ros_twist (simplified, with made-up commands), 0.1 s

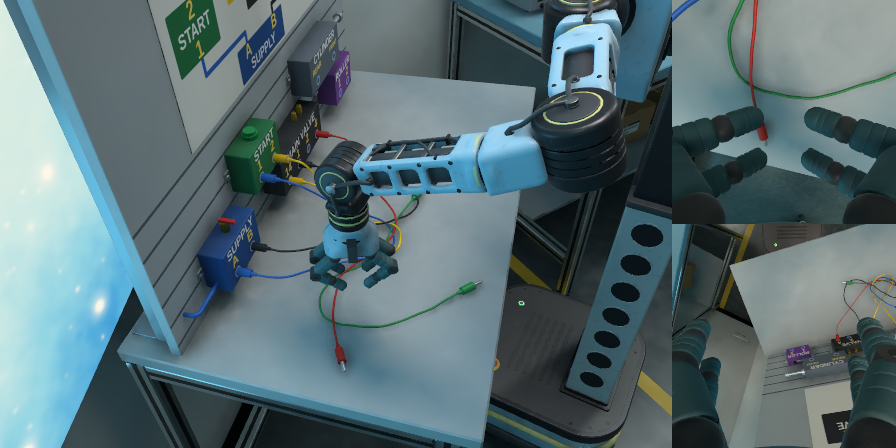R 279 -59 610, 0 0 -100, 0 100 0, 112, tips 19 -66 131, 19 66 131, -19 66 131, -19 -66 131. L 268 567 98, -3 3 -100, -82 -57 1, 26, tips 19 21 109, 19 -21 109, -19 -21 109, -19 21 109. Base. Camera -96 1108 835, 43 -59 -68, -85 -53 -7

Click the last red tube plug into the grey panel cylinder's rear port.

right_twist: {linear: {x: 0.000, y: 0.000, z: 0.000}, angular: {x: 0.00, y: 0.00, z: 0.00}}
right_gripper: {position: 0.112}
right_thumb: {thumb_x: 0.000, thumb_y: 0.000, thumb_z: 0.000}
right_index: {index_x: 0.000, index_y: 0.000, index_z: 0.000}
right_middle: {middle_x: 0.000, middle_y: 0.000, middle_z: 0.000}
right_ring: {ring_x: 0.000, ring_y: 0.000, ring_z: 0.000}
left_twist: {linear: {x: 0.012, y: 0.135, z: -0.145}, angular: {x: 0.05, y: 0.02, z: 0.43}}
left_gripper: {position: 0.026}
left_thumb: {thumb_x: 0.000, thumb_y: 0.000, thumb_z: 0.000}
left_index: {index_x: 0.000, index_y: 0.000, index_z: 0.000}
left_middle: {middle_x: 0.000, middle_y: 0.000, middle_z: 0.000}
left_ring: {ring_x: 0.000, ring_y: 0.000, ring_z: 0.000}
cmd_vel: {linear: {x: 0.000, y: 0.000}, angular: {z: 0.00}}
